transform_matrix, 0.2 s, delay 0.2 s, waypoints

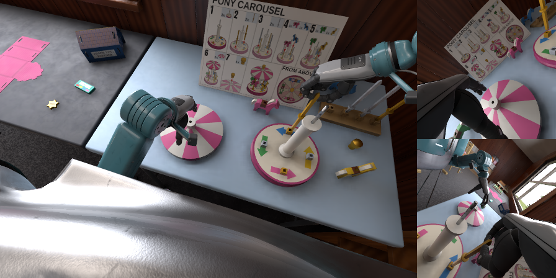R 496 -140 210, 0 9 -100, 1 100 9, 0, tips 18 35 106, 19 54 108, 5 41 64. L 374 168 122, 0 0 -100, -100 0 0, 96, tips 15 12 123, 21 -106 124, 4 -106 125. Base. Head 18 64. Camera 118 19 609, 42 13 -90, 30 -95 0
right matrix: -1.000 0.009 0.001 0.496 0.009 0.996 0.086 -0.140 0.000 0.086 -0.996 0.210; gripper: 0.000; thumb: 0.018 0.035 0.106; index: 0.019 0.054 0.108; middle: 0.005 0.041 0.064
left matrix: 0.000 -1.000 0.000 0.374 -1.000 0.000 0.000 0.168 0.000 0.000 -1.000 0.122; gripper: 0.096; thumb: 0.015 0.012 0.123; index: 0.021 -0.106 0.124; middle: 0.004 -0.106 0.125
base: 0.000 0.000 0.000
head: 0.308 1.112

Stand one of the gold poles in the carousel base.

right matrix: -1.000 0.027 0.002 0.496 0.027 0.995 0.096 -0.141 0.000 0.096 -0.995 0.199; thumb: 0.019 0.040 0.104; index: 0.020 0.048 0.105; middle: 0.006 0.041 0.063
left matrix: 0.001 -1.000 -0.001 0.374 -1.000 -0.001 0.000 0.168 0.000 0.001 -1.000 0.122
